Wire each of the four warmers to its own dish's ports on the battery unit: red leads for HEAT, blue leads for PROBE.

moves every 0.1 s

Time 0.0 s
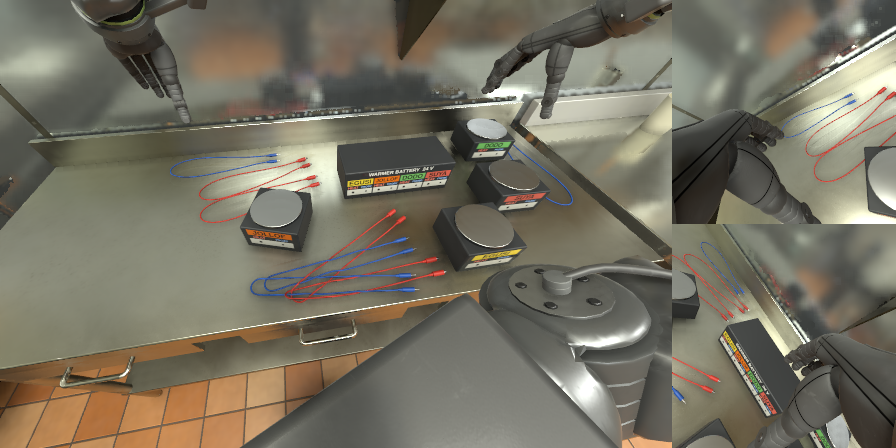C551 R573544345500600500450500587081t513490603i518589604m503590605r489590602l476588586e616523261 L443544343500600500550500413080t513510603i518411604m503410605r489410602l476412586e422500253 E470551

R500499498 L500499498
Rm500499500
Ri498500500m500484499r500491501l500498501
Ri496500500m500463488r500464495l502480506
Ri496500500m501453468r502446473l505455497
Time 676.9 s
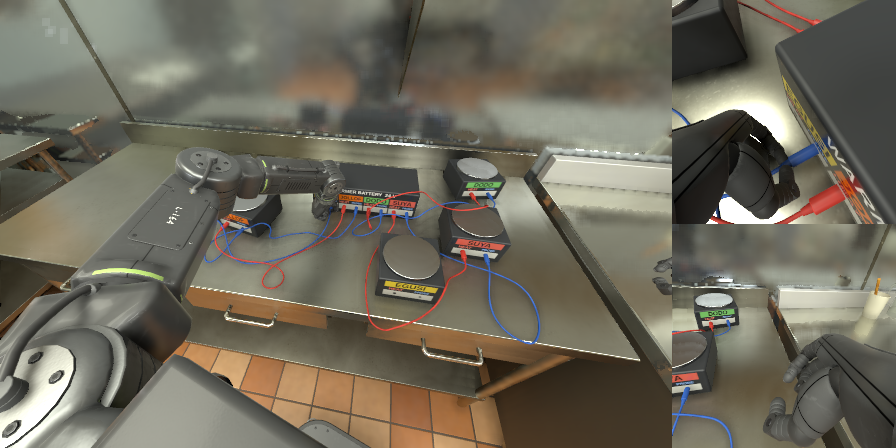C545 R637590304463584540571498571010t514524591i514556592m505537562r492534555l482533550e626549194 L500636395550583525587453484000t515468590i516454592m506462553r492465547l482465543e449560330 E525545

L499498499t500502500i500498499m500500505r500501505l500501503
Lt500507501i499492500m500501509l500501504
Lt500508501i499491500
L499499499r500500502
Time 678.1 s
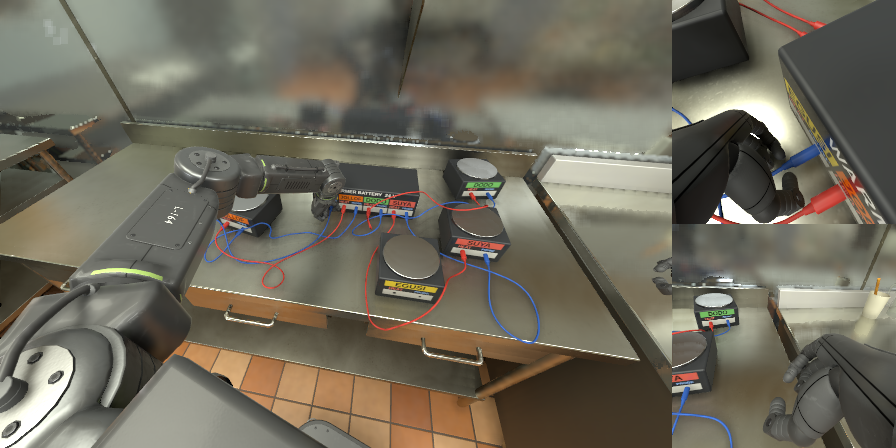C545 R637590304463584540571498571010t514524591i514556592m505537562r492534555l482533550e626549194 L499635395550583525587453484008t515475590i515446591m506464562r492466555l482467550e448560331 E525545

L494482489
L494478486
L496476486
L497482489
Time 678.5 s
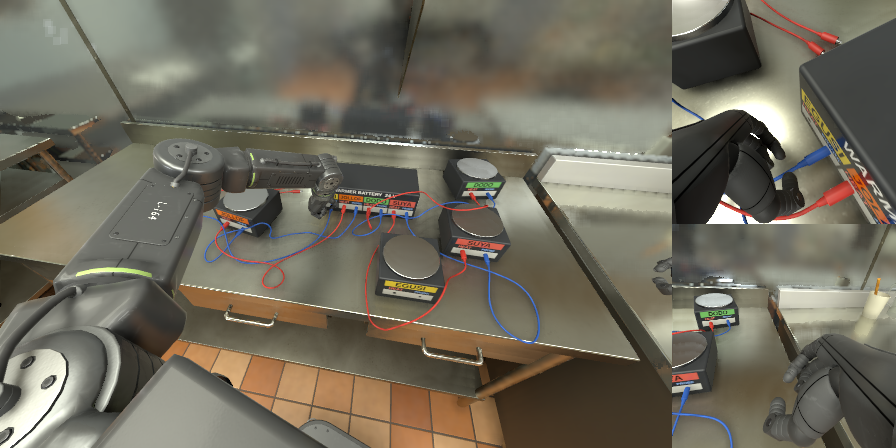C545 R637590304463584540571498571010t514524591i514556592m505537562r492534555l482533550e626549194 L498629392550583526587453484008t515475590i515446591m506464562r492466555l482467550e443556330 E525545

L498489494
hold
hold
hold
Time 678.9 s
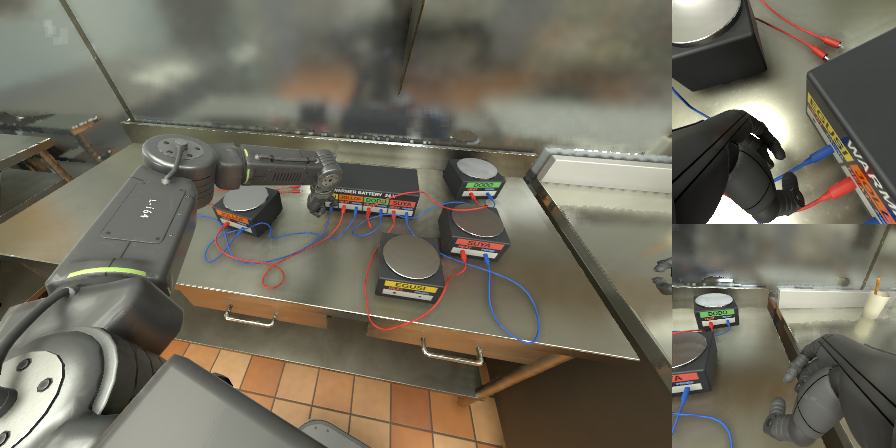C545 R637590304463584540571498571010t514524591i514556592m505537562r492534555l482533550e626549194 L497626390550583525587453484008t515475590i515446591m506464562r492466555l482467550e441554330 E525545

hold
R489504506500499500500 L498482499500501500500e500489500
R479508513499498500500 L497464499501503501500
R471512518499497500500 L492445498503512504500
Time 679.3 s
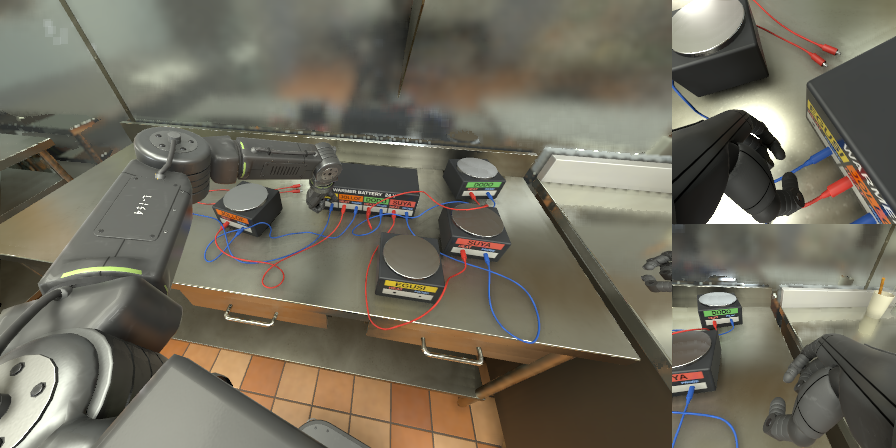C545 R634591306462584539570498571010t514524591i514556592m505537562r492534555l482533550e626548196 L497620390550583525587453482008t515475590i515446591m506464562r492466555l482467550e440551330 E525545

R470511518499497500500 L486438496505522507500
R477508513499497500500 L480445494508532509500
L476457492511538510500e461480484
L475473491513541509500e456491481
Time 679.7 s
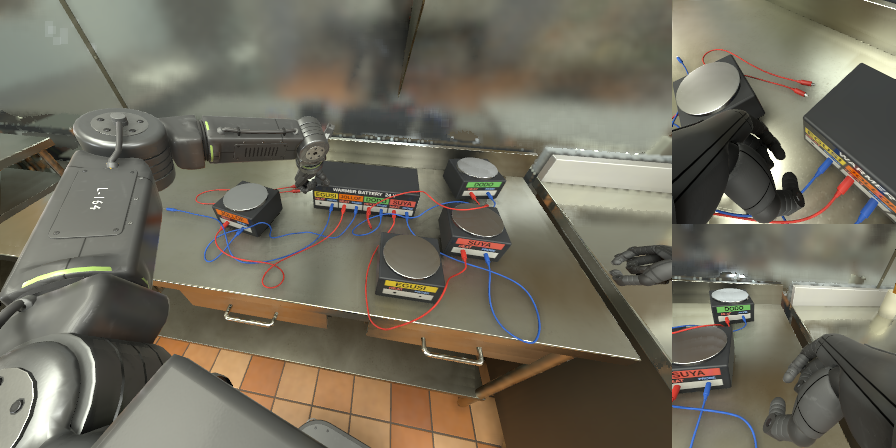C545 R627594310461584537568499573010t514524591i514556592m505537562r492534555l482533550e627547201 L491603389549586516579465450008t515475590i515446591m506464562r492466555l482467550e430543326 E525545

L475485490514543508500e455498479
L475492490515543507500
L475492490516544504500
L475488490517543502500
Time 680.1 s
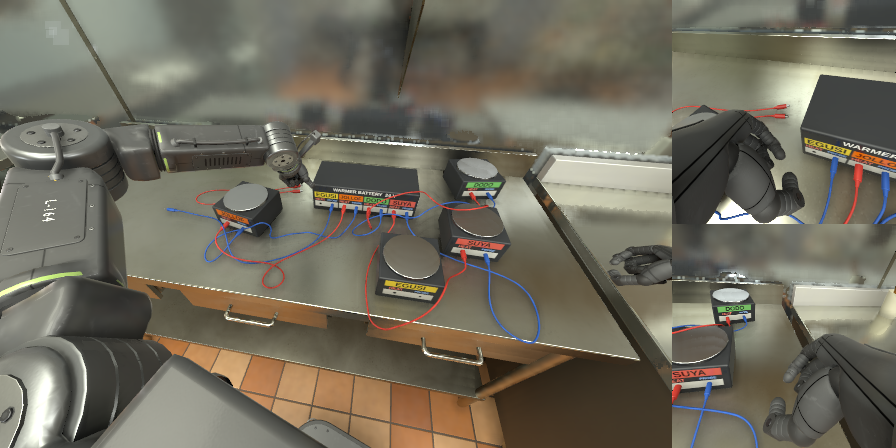C545 R627594310461584537568499574010t514524591i514556592m505537562r492534555l482533550e627547202 L485601386548587508553479418008t515475590i515446591m506464562r492466555l482467550e415544319 E525545

L476481489517543499500
R499499499 L477476489516540497500
L479474490514537496500
L483476493512530495500
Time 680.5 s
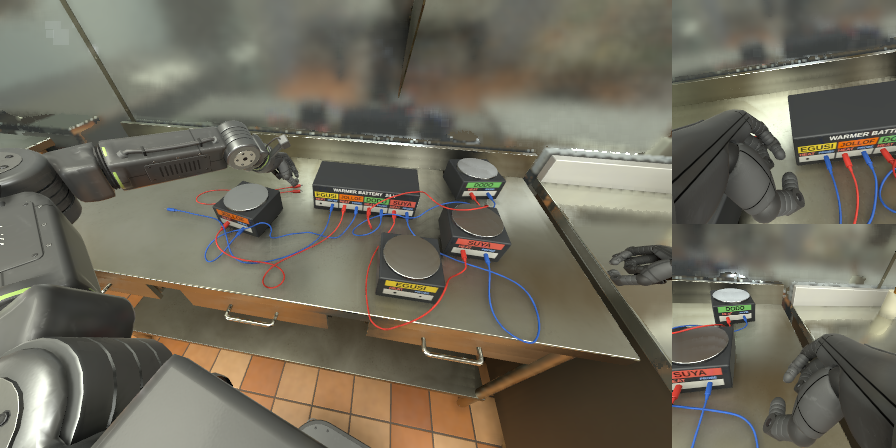C545 R627594311461584537568499574010t514524591i514556592m505537562r492534555l482533550e627547202 L477594382552586499506495400008t515475590i515446591m506464562r492466555l482467550e402548308 E525545

L487479495510523495500
L492486497
L496492498503507498500
hold
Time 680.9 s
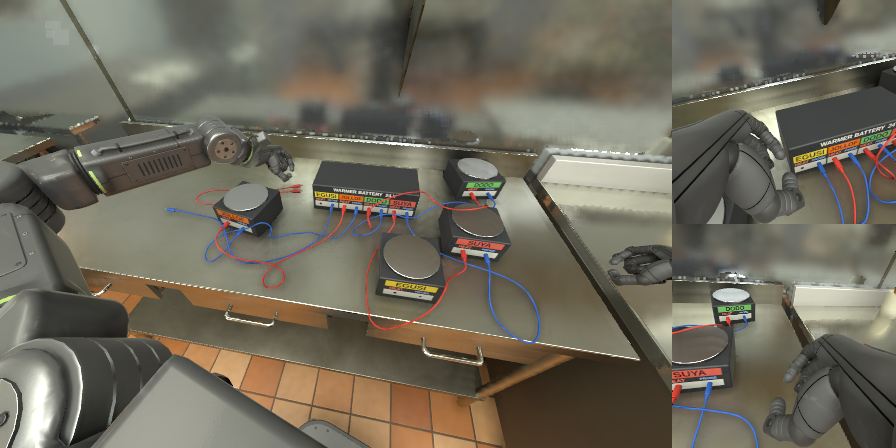C545 R627594311461584537568499574010t514524591i514556592m505537562r492534555l482533550e627547202 L475589382554584497491502400008t515475590i515446591m506464562r492466555l482467550e397550304 E525545

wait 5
L500500498
hold
hold
hold
hold
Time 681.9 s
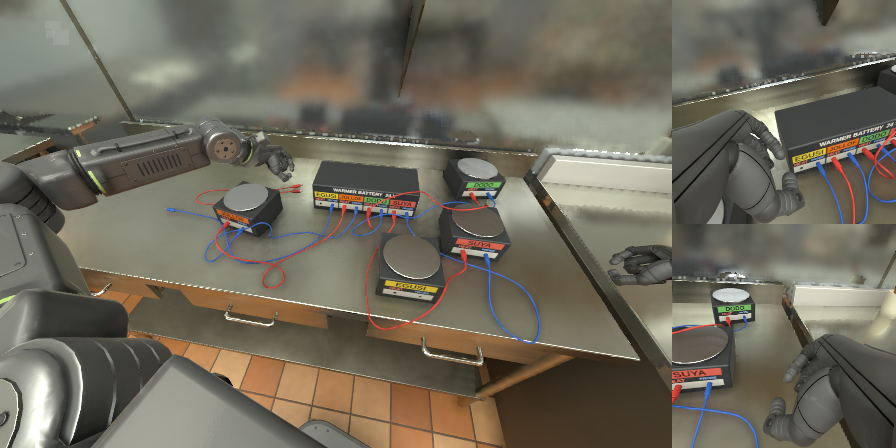C545 R627594311461584537568499574010t514524591i514556592m505537562r492534555l482533550e627547202 L475589381555584496490502401008t515475590i515446591m506464562r492466555l482467550e397550304 E525545

B500503501
B499509502
B498517504
B497524506
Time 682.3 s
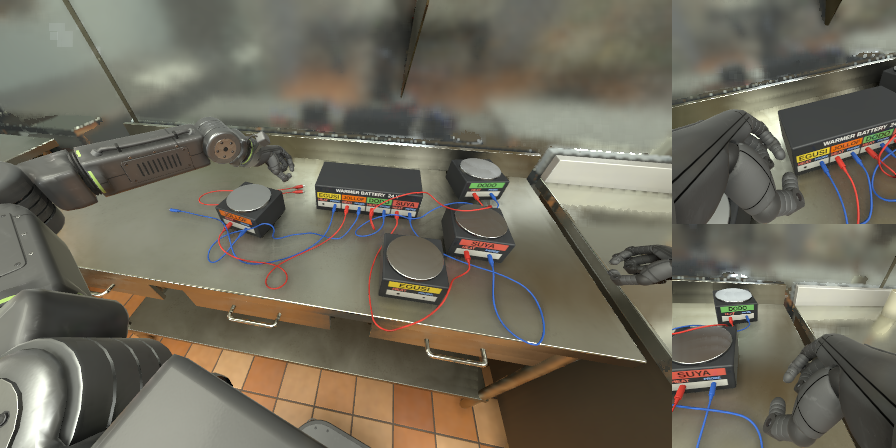C545 R627595311460584537568500574010t514524591i514556592m505537562r492534555l482533550e626547202 L474589382554584497490502401008t515475590i515446591m506464562r492466555l482467550e396550304 E525545

B497530507
B496536509
B496542510
B495547512
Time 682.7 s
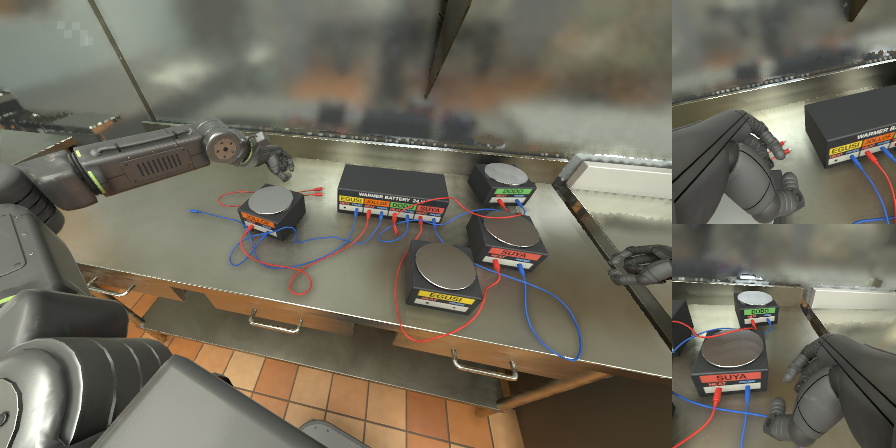C545 R627594311461584537568499574010t514524591i514556592m505537562r492534555l482533550e627547202 L475589381554584496490502401008t515475590i515446591m506464562r492466555l482467550e397550304 E525545

B494552513
L498500499 B494556514
B494560515
B493563516
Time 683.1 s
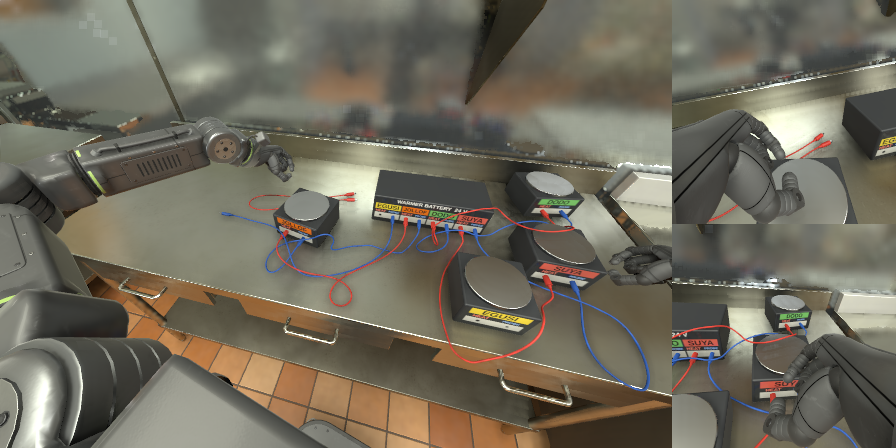C545 R627594311461584537568499574010t514524591i514556592m505537562r492534555l482533550e624547204 L475589381555584497490502401008t515475590i515446591m506464562r492466555l482467550e393550304 E525545

B492566516
B492568516
B492570517
B492570518
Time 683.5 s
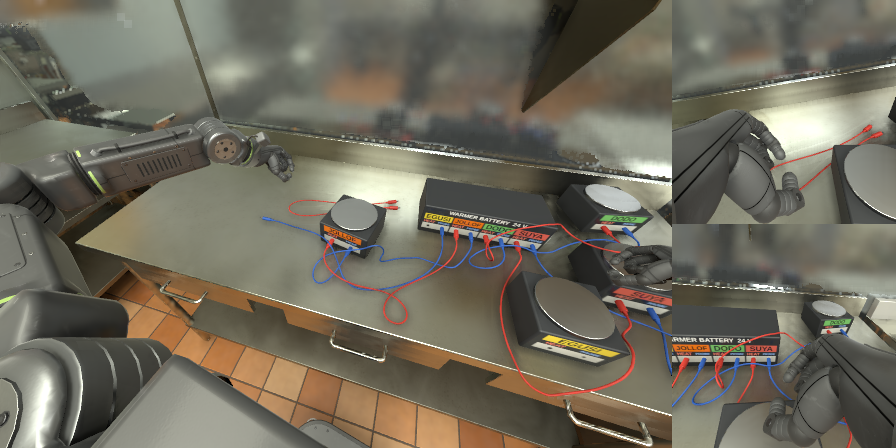C545 R627594311461584537568499574010t514524591i514556592m505537562r492534555l482533550e627547202 L475589381555584496490502401008t515475590i515446591m506464562r492466555l482467550e397550304 E525545

B492569517
B492568517
B492567517
B493565516
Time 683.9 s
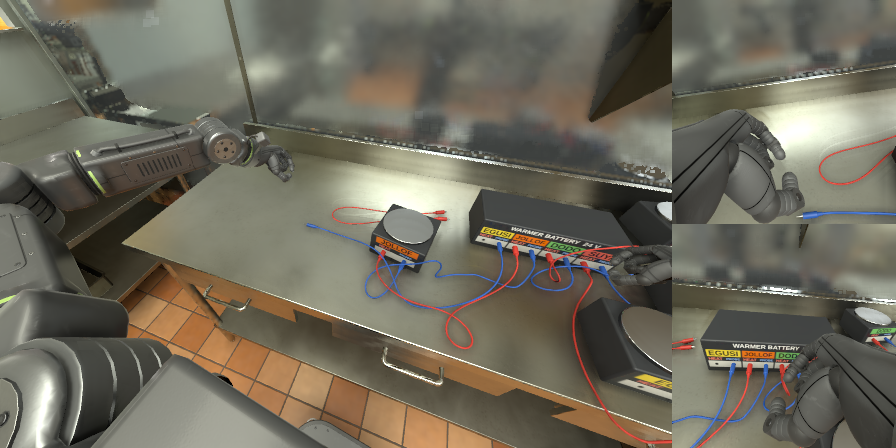C545 R627594311461584537568499573010t514524591i514556592m505537562r492534555l482533550e624547204 L475590381555584496490502401008t515475590i515446591m506464562r492466555l482467550e393550304 E525545

B493563515
B494559514
B494554514
B495550513
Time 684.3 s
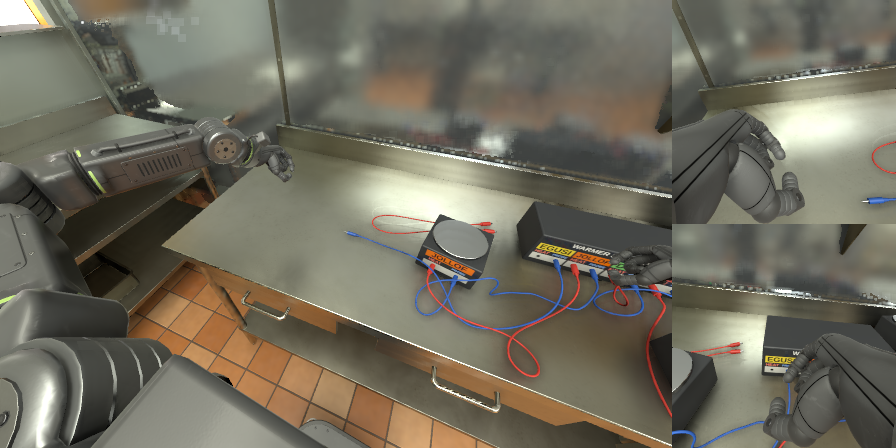C545 R627594310461584537568499573010t514524591i514556592m505537562r492534555l482533550e628547201 L475590381555584496490502401008t515475590i515446591m506464562r492466555l482467550e398550303 E525545

B495545511
B496539509
B496533508
B497527507
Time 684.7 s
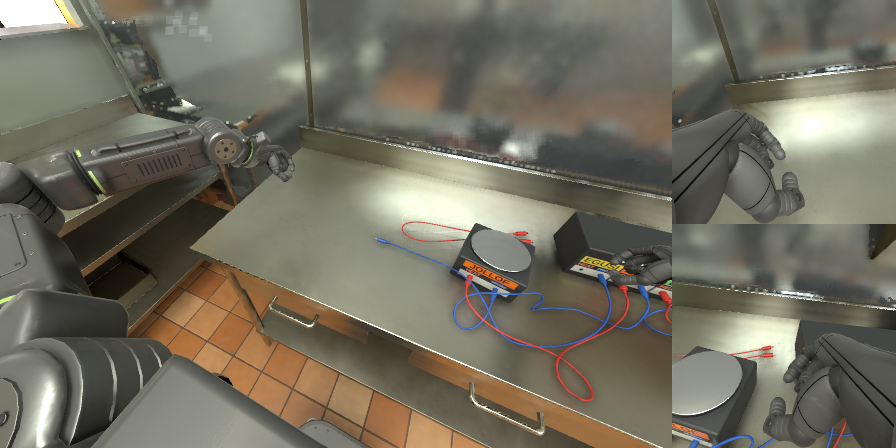C545 R628594310461584537568499573010t514524591i514556592m505537562r492534555l482533550e628547201 L475590381555584496490502401008t515475590i515446591m506464562r492466555l482467550e398550303 E525545

B498520505
B499513503
B499507501
hold
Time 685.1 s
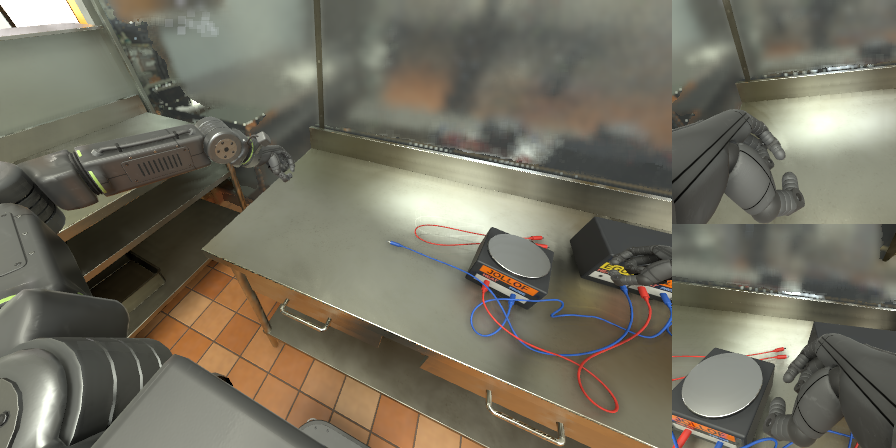C545 R628594310461584537568499573010t514524591i514556592m505537562r492534555l482533550e628547201 L475590381555584496490502401008t515475590i515446591m506464562r492466555l482467550e398550303 E525545

hold
hold
hold
hold
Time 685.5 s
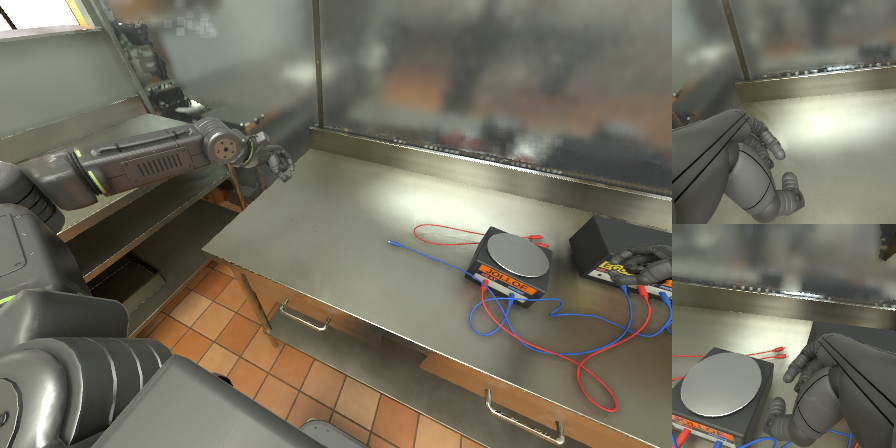C545 R627594311461584537568499573010t514524591i514556592m505537562r492534555l482533550e627547202 L475589381555584496490502401008t515475590i515446591m506464562r492466555l482467550e397550304 E525545

R485504509500498500500
R470510519499497500500
R451515532498495499500
R438517542497493499500e496491559
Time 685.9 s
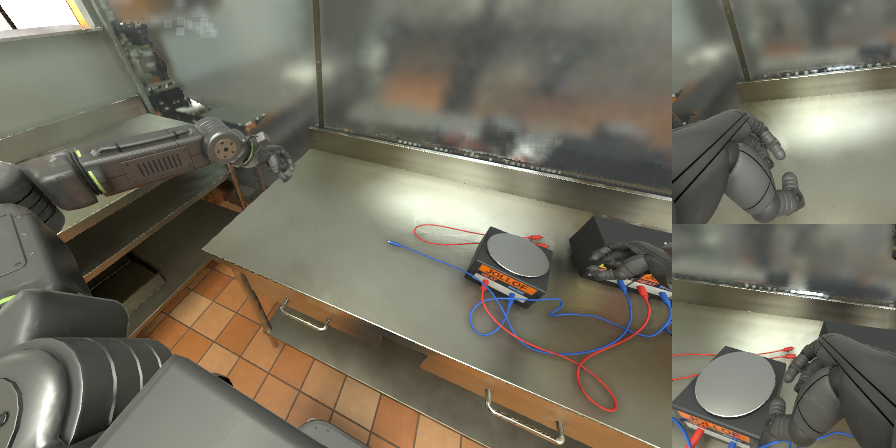C545 R620597316460585535566500575010t514524591i514556592m505537562r492534555l482533550e627546208 L475589381555584496490502401008t515475590i515446591m506464562r492466555l482467550e397550304 E525545

R429515548497492499500e491490569
R425512550498492499500e486492572
R424507550498492499500e480493573
R423503550498492499500e473496575
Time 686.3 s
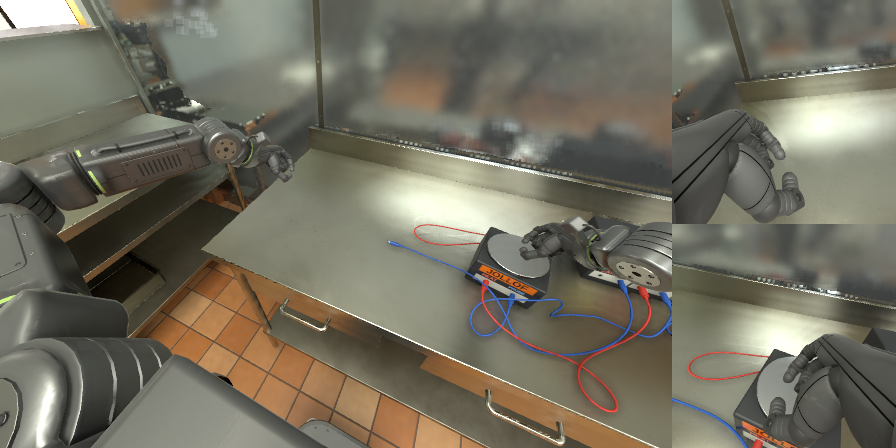C545 R598601331458586528559502581010t514524591i514556592m505537562r492534555l482533550e624543229 L475590381555584496490502401008t515475590i515446591m506464562r492466555l482467550e397550303 E525545

R423500551498491499500e467496573
R423501551498491499500e460497572
R425509550498492498500e455504569
R428520548498492498500e450512566
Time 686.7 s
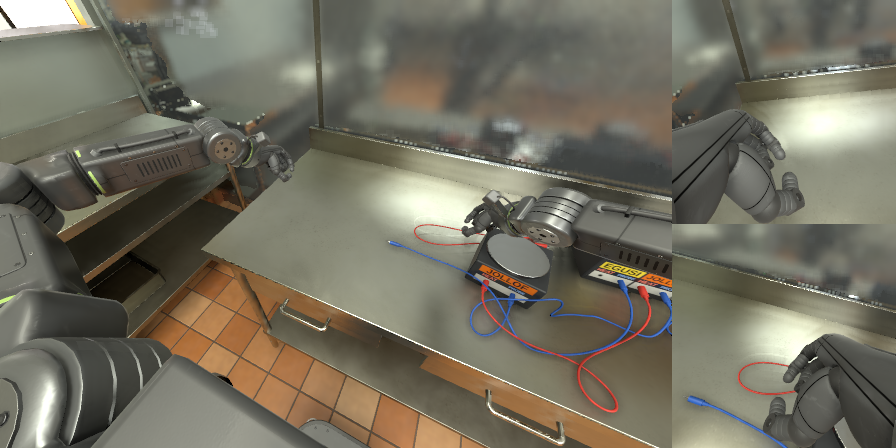C545 R574602348457588521551504586010t514524591i514556592m505537562r492534555l482533550e613542252 L475590381555584496490502401008t515475590i515446591m506464562r492466555l482467550e397550303 E525545

R435537543498493498500e448525561
R444552537499494499500e450535551
R458561527500496499500e457542540
R471564518500497500500e464545528
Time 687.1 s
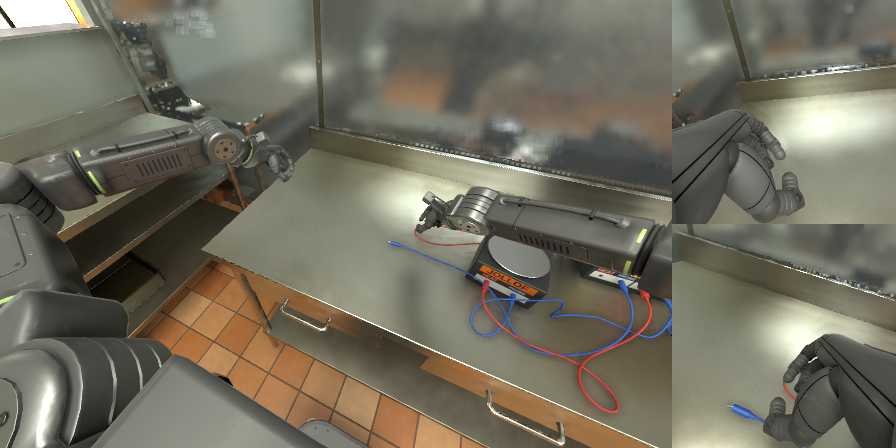C545 R556616360457589516545506589010t514524591i514556592m505537562r492534555l482533550e599550269 L475590381555584496490502401008t515475590i515446591m506464562r492466555l482467550e398550303 E525545

R484557509e475540516
R493546503
R499530500
hold
